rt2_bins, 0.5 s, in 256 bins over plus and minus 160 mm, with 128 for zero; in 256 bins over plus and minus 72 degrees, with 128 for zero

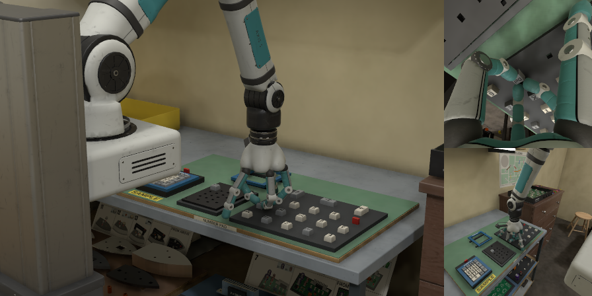R 527 21 31, 0 0 -100, 11 -99 0, 15, tips 0 -15 133, 97 -31 142, 9 13 133, -9 13 134, -93 -30 143. Base. Camera -658 -990 640, 69 66 -29, 69 -72 0

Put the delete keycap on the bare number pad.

0 122 138 147 128 128 148 255 128 128 128 128 128 128 128 128 128 128 128 128 131 129 129 128 128 128
